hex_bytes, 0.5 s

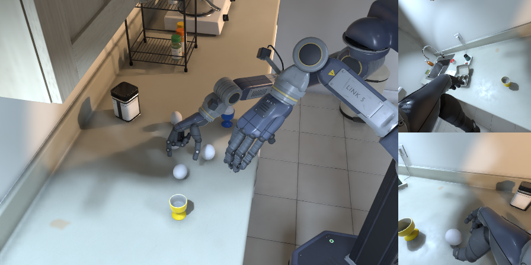R -50 887 892, -11 82 -56, -98 0 20, 43, tips 15 7 124, 15 87 125, 6 44 74, -10 40 66, -22 39 59. L 113 622 640, 0 100 0, 84 0 55, 96, tips 15 12 123, 21 -106 124, 4 -106 125, -13 -107 122, -28 -104 102. Camera 952, 0 67 75, 100 0 0

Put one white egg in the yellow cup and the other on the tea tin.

7FC7FC8157FA80581C8C6800800800800800800800800800800800800800800800800800800800800800000800800800800800800800800800800800800800800800
